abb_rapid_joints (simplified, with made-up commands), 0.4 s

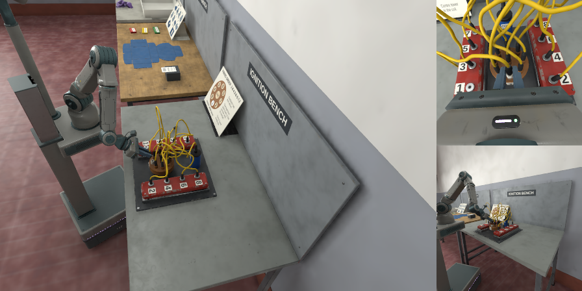R joints 57 34 -38 132 102 63 30, 212 -438 167, 68 -33 -65, -43 -90 0, 14. Torso joints 563. Base. Camera -189 -1344 1210, 50 50 -71, 76 -64 9
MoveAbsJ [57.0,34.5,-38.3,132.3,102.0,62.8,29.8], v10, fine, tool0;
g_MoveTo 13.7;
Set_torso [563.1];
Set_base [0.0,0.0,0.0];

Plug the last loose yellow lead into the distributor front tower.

MoveAbsJ [57.0,36.4,-37.2,132.1,104.3,63.1,28.4], v20, fine, tool0;
g_MoveTo 0.0;
